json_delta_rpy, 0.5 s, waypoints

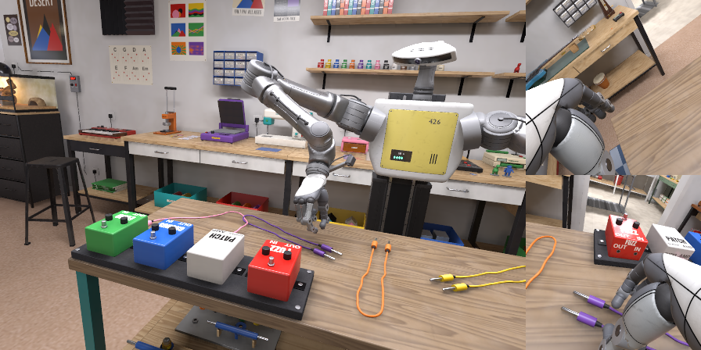R 556 -262 47, 13 29 -95, 92 -40 1, 12, tips 16 31 123, 18 71 124, 7 47 80, -11 44 71. L 559 377 287, 0 0 -100, -100 0 0, 104, tips 9 10 133, 25 -112 135, 6 -113 135, -11 -113 131. Base. Camera 1285 -189 382, -92 -30 -26, -32 95 5

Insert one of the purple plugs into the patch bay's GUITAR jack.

{"right": {"position": {"x": 8.3, "y": 25.2, "z": -29.8}, "rotation": {"roll": -0.1, "pitch": 0.2, "yaw": 1.7}, "thumb": {"thumb_x": 0.3, "thumb_y": -0.2, "thumb_z": 0.0}, "middle": {"middle_x": 0.0, "middle_y": -0.3, "middle_z": -0.6}, "ring": {"ring_x": 0.0, "ring_y": 0.2, "ring_z": 0.4}}, "left": {"position": {"x": 0.2, "y": 0.3, "z": -0.2}, "rotation": {"roll": -0.1, "pitch": 0.0, "yaw": 0.0}}}
